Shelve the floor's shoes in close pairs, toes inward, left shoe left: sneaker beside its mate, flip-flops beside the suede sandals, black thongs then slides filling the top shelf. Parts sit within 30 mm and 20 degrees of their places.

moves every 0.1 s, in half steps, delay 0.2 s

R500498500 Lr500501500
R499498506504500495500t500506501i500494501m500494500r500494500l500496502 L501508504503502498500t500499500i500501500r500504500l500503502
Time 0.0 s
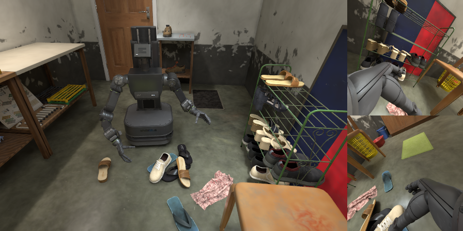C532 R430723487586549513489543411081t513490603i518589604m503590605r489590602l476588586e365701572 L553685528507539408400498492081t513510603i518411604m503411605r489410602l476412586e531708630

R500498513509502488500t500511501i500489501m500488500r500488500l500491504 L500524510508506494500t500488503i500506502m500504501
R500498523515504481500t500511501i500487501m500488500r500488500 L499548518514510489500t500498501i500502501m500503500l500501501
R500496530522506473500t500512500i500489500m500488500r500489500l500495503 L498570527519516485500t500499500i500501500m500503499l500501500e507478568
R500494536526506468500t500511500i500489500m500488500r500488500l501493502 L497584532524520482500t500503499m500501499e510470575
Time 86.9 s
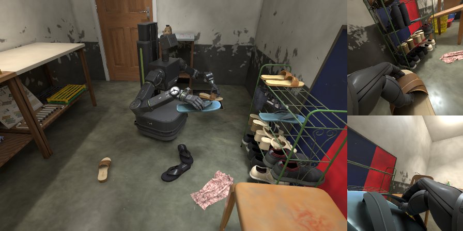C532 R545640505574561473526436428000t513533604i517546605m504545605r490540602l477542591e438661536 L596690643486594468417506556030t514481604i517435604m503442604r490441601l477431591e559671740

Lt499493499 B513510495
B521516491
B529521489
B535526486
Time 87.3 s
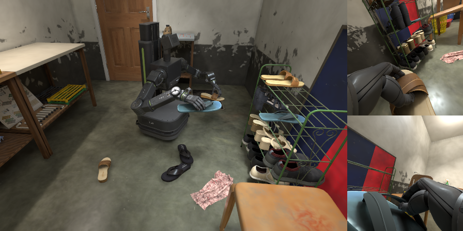C532 R548640505574561472525436427000t513533604i517546605m504545605r490540602l477542591e440661538 L600690642486594468418507557030t514481604i517435604m503442604r490441601l477431591e564671740

B540530484
Li501504500 B544533482
B548536481
Rt503518492 B552539479
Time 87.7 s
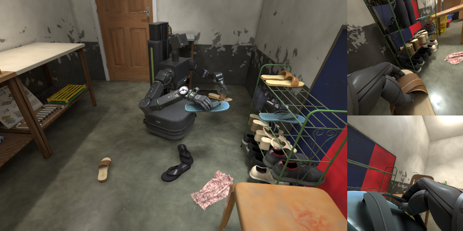C532 R561640505573561469522436426000t513533604i517546605m504545605r490540602l477542591e453661543 L619690640484594469420507560030t514481604i517435604m503442604r490441601l477431591e585671739

Li500505500 B554540478
B555541477
B556541477
B556541478
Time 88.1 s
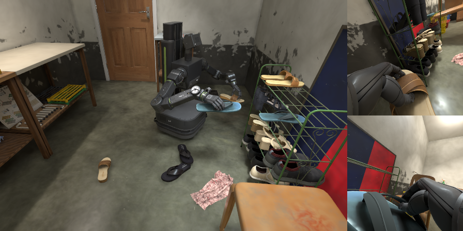C532 R579640504570561464517436425000t513533604i517546605m504545605r490540602l477542591e473661548 L646690635482594470425506565030t514481604i518435605m503442604r490441601l477431591e618671736

B554540478
B552539479
B549537480
B545533482
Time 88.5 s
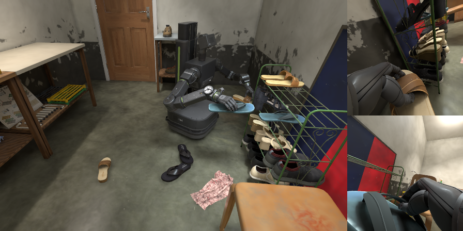C532 R598640502568561459512436424000t513533604i517546605m504545605r490540602l477542591e496661553 L674690627480594471429506570030t514481604i518435605m503442604r490441601l477431591e653671730

B540529484
B534526486
B528522488
B522517491
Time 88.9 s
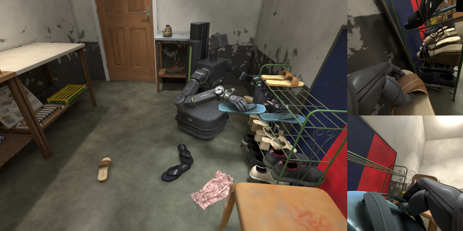C532 R613640499565561456508436424000t513533604i517546605m504545605r490540602l477542591e514661556 L695690620478594472433506574030t514481604i518435605m503442604r490441601l477431591e681671724

B515511494
B508506497
hold
hold
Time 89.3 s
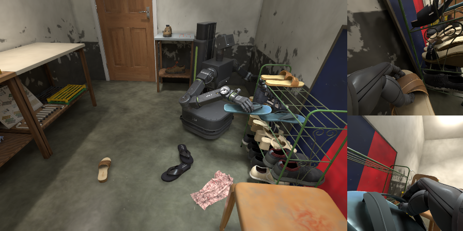C532 R619640498564561454506436423000t513533604i517546605m504545605r490540602l477542591e524661557 L705690617478594473435506576030t514481604i518435605m503442604r490441601l477431591e695671720

hold
hold
R502506480
R504516456500498500500
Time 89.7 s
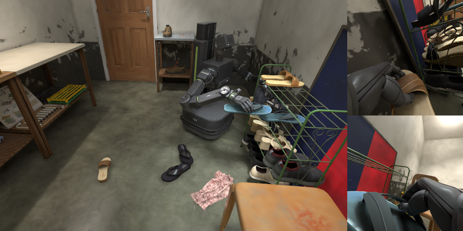C532 R619640498564561454506436423000t513533604i517546605m504545605r490540602l477542591e524661557 L705690617478594473435507576030t514481604i518435605m503442604r490441601l477431591e696671720

R512530430499494498500
R521540416499492498500
R544550413499490498500t502518493m500495497
R568554422496488498500
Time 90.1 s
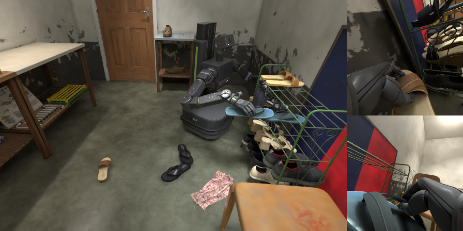C532 R621644489565561455508436424000t513533604i517546605m504545605r490540602l477542591e526660556 L705690617478594473435507576030t514481604i518435605m503442604r490441601l477431591e696671720

R594552448494486499500
R612544471493486501500
R618528489493490501500
R615516495496492501500
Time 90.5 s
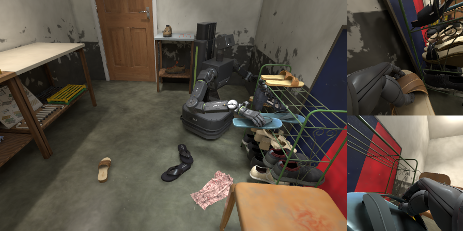C532 R633653477569560459513434426001t513532604i517546605m503545605r490540602l477542591e537664551 L705690617478594473435506576030t514481604i518435605m503442604r490441601l477431591e696671720

R608504495497496502500
R602498494500498503500
R599494494500500503500
R600492496501500504500
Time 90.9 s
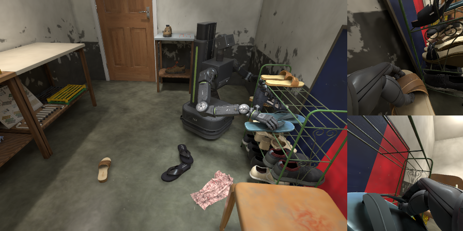C532 R653657475570560460517433428001t513532604i517546605m503545605r490540602l477542591e555669548 L705690617478594473435507576030t514481604i518435605m503442604r490441601l477431591e696671720

R599490494e599482494
R596490497501500504500t503518493m500496499
R583496496499500506500
R569504497501500507500
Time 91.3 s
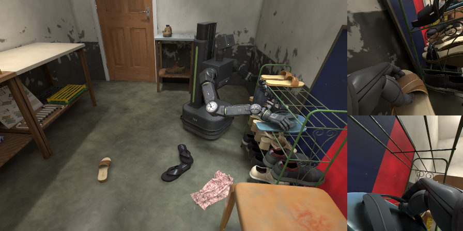C532 R670656474568561461518433428001t513532604i517546605m503545605r490540602l477542591e573668546 L705690617478594473435506576030t514481604i518435605m503442604r490441601l477431591e696671720

R552510498499500508500
R537512499501500507500
R520508500501500507500
R508504501
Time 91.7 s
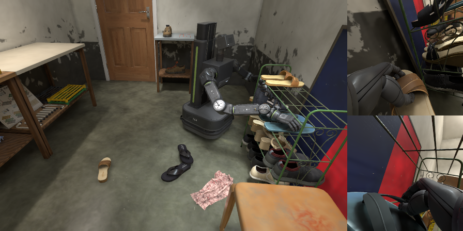C532 R682658473566564461521434428001t513532604i517546605m503545605r490540602l477542591e586664547 L705690617478594473435507576030t514481604i518435605m503442604r490441601l477431591e696671720

hold
hold
hold
Rt502513495i500491496m500496498r500498499
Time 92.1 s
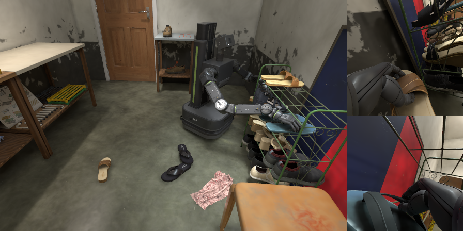C532 R684658473564566461523435428000t513533604i517546605m503545605r490540602l477542591e589663547 L705690617478594473435507576030t514481604i518435605m503442604r490441601l477431591e696671720

R500498500t501505499i500497499m500499500r500499500
Rt500499500i500501500m500501500r500501500
R498498501t500499500m500501500r500502500l500502500
Rt500499500i500502500m500502500r500502500l500503500
Rt500498500i500502500m500503500r500503500l500503500
Rt500495500i500505500m500506500r500507500l499507500
Rt500489500i500510500m500511500r500514500l499512501 Ll500503501
Rt500489500i500511500m500512500r500517500l499513501
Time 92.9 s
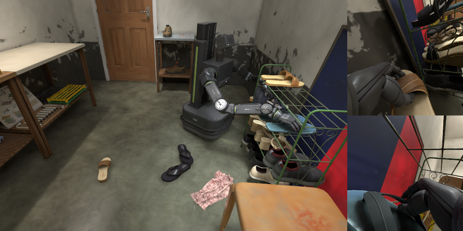C532 R684659473564566461523435428007t513530605i517550606m503549606r489543602l477545591e589663547 L705690617478594473435507576030t514481604i518435605m503442604r490441601l477431591e696671720

R496498501r500511500l500510501 Ll500502500
R477496503t500494500r500507500l501508500 Ll501501500
R452494504t499495500
R432490507t499494500
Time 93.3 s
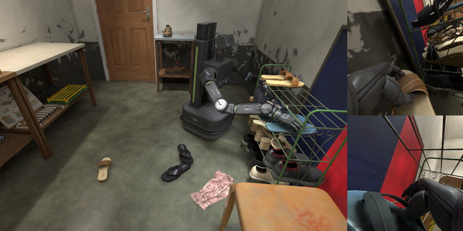C532 R683658473564566461523435428027t513521604i517561606m503561606r489560602l476559592e589663547 L705690617478594473435507576030t514481604i518435605m503442604r490441601l477431591e696671720

R421488508
R406488509t499498500
R389488510t500501500e384500494
R376490513e370492499
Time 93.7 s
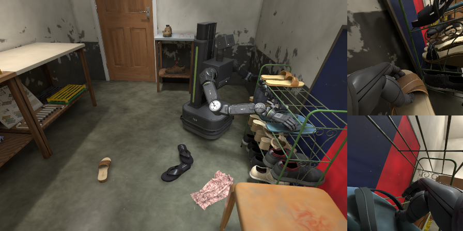C532 R672657474564566461523435428033t513516604i517561606m503562606r489562602l477563592e579665545 L705690617478594473435507576030t514481604i518435605m503442604r490441601l478430591e696671720

R370492515502502499500t500498500i500503500m500503500r500503500l500504500e365486506 Lt500493499l500501500
R369504520503508498500t500496500i500505500m500505500r500505500l500506500
R372518524505516496500t500496500
R379536530506526495500 Ll500502500
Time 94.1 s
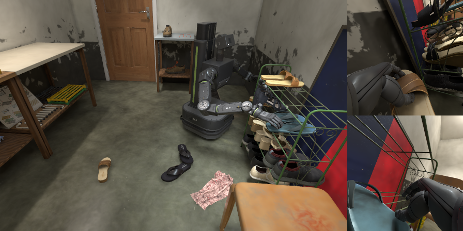C532 R650656476564566460522435427035t513515604i517563606m503563606r489563602l477565592e557665545 L705690617478594473435507576030t514481604i518435605m503442604r490441601l478430591e696671720

R386552535508534494500
R390562537508542491500
R391568536508544491500
R391570536509546493500 Ll500502501
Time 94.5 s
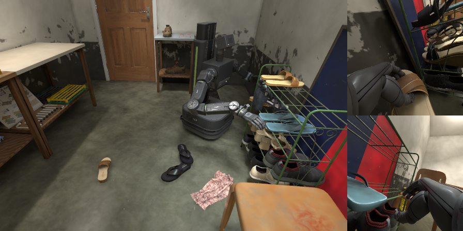C532 R629662481559565453508438422041t513513604i517566606m503567606r489567602l477569592e539668552 L705690617478594473435507576030t514481604i518435605m503442604r490441601l477431591e696671720

R391572539511546491500e470564589
R395574544511548491500e477562594
R397578547511548491500e485560598 Ll500501500
R402580550509546493500e492558600 Ll500500499
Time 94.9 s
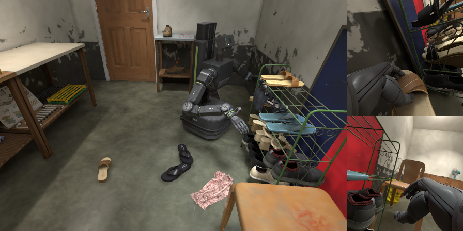C532 R610674487549566443483443420041t513512604i517566606m503567606r489567602l477569592e531679566 L705690617478594473435507576030t514481604i518435605m503442604r490441601l477430592e696671720

R405584553509546493500e496552602 Ll500501500
R407586557509546493500 Lr500503500
R410588560509546493500 Ll500503501
R413590560511544494500e508534602 Ll500502500
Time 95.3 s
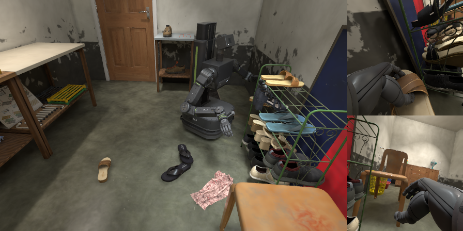C532 R593688495536567435459449424041t513512604i517566606m503567606r489567602l477569592e528689584 L705690617478594473435507576030t514481604i518435605m503442604r490441601l477430591e696671720

R417590562511542494500e510526598 Ll500501500
R419592565511542494500e514520593 Lr500504499
R422592566511542494500e517516591 Ll500502500
R423594567511542494500e521512585
